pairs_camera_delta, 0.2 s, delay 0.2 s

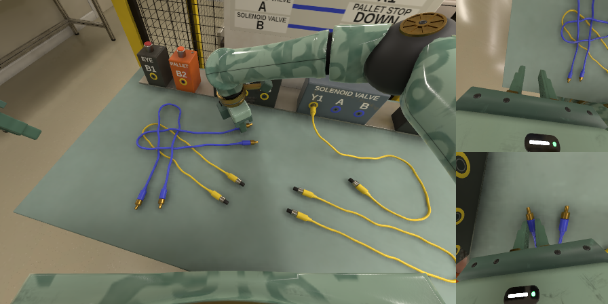R 41 -80 574, 24 46 86, 34 79 -51, 13. L -386 -41 354, 7 32 94, 96 22 -15, 28. Base. Head 0 57. Camera 453, 0 -54 -84

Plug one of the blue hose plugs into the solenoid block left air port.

R: position x=+0 y=-6 z=-9 grip=-13 | L: position x=+0 y=+0 z=+0 | base forward=+0 left=+0 turn_left=+0.0 | head pan=+0.0 tilt=-0.1
